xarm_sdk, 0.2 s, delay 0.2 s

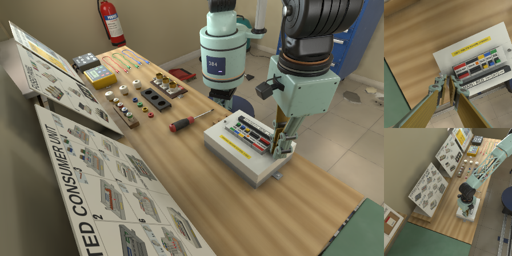R 857 470 93, 0 0 -100, -85 -52 0, 8. Base. Camera 1275 465 534, -63 -39 -67, -44 89 -10
arm.set_servo_cartesian([857.4, 470.0, 93.0, 180.0, -0.1, -58.5])
arm.set_gripper_position(37)
base.move(0.0, 0.0, 0.0)

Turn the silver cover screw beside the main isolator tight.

arm.set_servo_cartesian([862.1, 470.8, 92.9, 180.0, -0.1, -96.9])
arm.set_gripper_position(24)
base.move(-0.1, 0.0, 0.0)
